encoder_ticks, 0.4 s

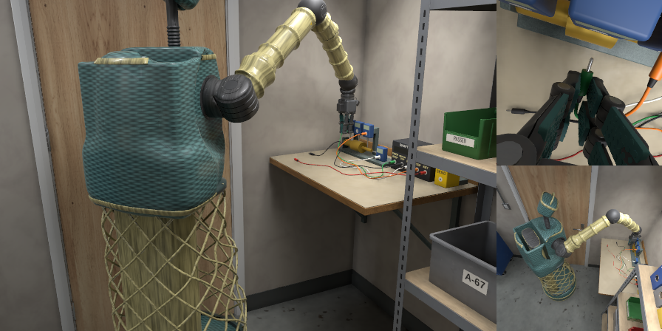R joints 129 14 -7 81 -5 -48 32, 849 -436 137, -1 0 -100, -69 -72 0, 10. Torso joints 690. Base. Camera -1251 -855 564, 88 39 -28, 41 -91 -2
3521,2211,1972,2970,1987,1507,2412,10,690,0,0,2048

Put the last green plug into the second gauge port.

3522,2211,1972,2972,1986,1509,2411,0,690,0,0,2048
